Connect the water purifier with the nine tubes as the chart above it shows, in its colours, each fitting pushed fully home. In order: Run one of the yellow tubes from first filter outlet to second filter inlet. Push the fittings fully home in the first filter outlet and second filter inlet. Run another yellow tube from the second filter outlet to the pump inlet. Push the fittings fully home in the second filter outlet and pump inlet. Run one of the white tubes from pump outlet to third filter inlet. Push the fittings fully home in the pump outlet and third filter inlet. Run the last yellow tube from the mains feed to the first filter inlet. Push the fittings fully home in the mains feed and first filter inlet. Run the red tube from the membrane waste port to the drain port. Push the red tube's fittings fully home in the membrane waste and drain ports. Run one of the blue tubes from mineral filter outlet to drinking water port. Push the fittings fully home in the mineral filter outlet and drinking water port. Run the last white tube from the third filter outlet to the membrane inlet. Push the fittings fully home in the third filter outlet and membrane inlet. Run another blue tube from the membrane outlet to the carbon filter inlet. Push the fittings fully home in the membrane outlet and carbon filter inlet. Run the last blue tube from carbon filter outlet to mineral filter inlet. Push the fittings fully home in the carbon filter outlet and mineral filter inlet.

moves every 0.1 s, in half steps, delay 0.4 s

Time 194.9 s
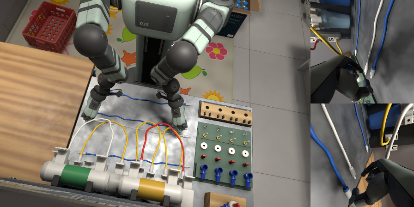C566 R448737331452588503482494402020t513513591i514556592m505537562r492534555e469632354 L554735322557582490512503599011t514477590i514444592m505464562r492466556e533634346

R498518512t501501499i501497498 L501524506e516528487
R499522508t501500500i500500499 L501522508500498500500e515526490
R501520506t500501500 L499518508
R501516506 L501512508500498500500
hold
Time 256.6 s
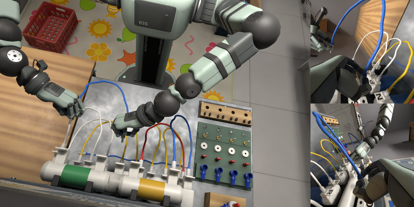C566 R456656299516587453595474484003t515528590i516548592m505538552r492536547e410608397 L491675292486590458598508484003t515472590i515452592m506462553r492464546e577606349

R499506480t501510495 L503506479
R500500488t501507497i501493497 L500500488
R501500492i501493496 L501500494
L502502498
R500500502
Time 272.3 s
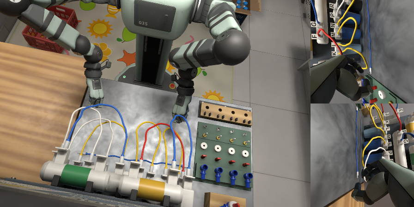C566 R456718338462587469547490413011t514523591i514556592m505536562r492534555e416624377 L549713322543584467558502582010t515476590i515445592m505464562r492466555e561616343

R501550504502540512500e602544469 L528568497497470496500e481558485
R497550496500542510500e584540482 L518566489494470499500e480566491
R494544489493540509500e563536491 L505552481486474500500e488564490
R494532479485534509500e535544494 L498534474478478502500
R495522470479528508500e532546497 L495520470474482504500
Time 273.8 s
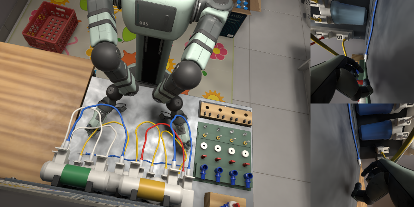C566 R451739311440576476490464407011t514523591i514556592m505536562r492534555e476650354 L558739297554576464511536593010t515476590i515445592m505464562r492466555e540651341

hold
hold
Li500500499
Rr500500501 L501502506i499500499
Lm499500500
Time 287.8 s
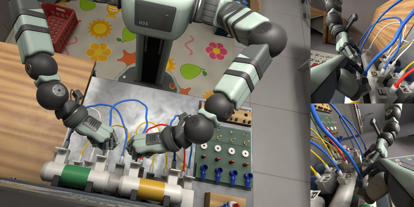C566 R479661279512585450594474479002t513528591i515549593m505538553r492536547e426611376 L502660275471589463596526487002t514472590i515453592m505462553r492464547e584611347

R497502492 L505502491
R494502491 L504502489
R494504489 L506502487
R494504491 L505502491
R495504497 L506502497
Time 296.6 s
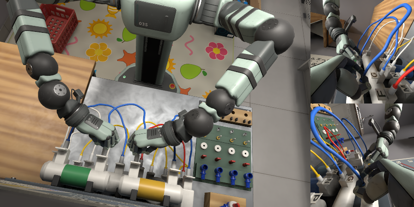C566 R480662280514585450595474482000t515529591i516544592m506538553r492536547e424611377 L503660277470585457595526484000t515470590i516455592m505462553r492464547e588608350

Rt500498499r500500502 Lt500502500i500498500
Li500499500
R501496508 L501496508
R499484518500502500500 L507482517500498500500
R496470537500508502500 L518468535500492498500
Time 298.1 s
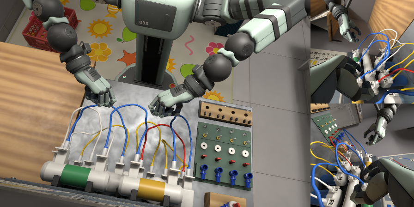C566 R472654311495587450586479455017t514519590i514560591m506537562r492534556e413601402 L522653303488586451597521514017t514481590i514440591m505464562r492466555e607597371

R435576546505532505500 L583576522501468494500e530546483
R436576541505532505500 L582576519501468492500
R436576539503532506500 L582578517501468492500
R434578540503532506500 L580578517501468494500
R434578540503530506500 L580578517501468494500
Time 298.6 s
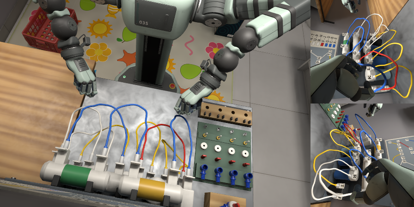C566 R456671326478587456571484432017t514519590i514560591m506537562r492534556e404607415 L545670311506587452590516541017t514481590i514440591m505464562r492466555e621604380

R443566534503526506500 L573566514503474493500
R456548526503520504500 L557548511503480495500
R472528517502512502500 L536528508500486498500
R486512511500506502500 L519512507500494498500
hold
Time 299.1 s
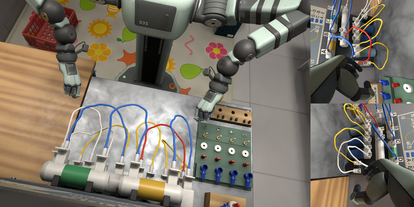C566 R439691336463587467550489414017t514519590i514560591m506537562r492534556e398617418 L566691315524587457575511565017t514481590i514440591m505464562r492466555e630616381

hold
hold
hold
hold
R497498509 L505498505
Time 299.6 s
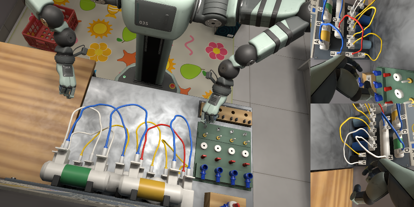C566 R434697338459587471544490411017t514519590i514560591m506537562r492534556e396622419 L572696316529587460571509570017t514481590i514440591m505464562r492466555e633622382

hold
L505498505
hold
hold
hold
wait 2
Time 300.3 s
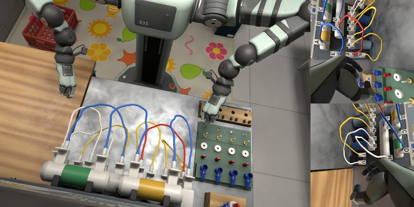C566 R434696338459586471544490411017t514519590i514560591m506537562r492534556e396622419 L572696316529587460571509570017t514481590i514440591m505464562r492466555e633622382

hold
hold
hold
hold
hold
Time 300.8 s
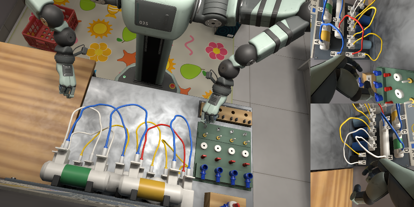C566 R434696338459587471544490411017t514519590i514560591m506537562r492534556e396622419 L572696316529587460571509570017t514481590i514440591m505464562r492466555e633622382

hold
hold
hold
hold
hold
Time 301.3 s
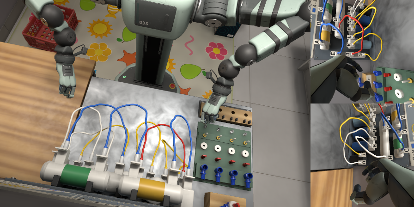C566 R434696338459587471544490411017t514519590i514560591m506537562r492534556e396622419 L572696316529587460571509570017t514481590i514440591m505464562r492466555e633622382

done
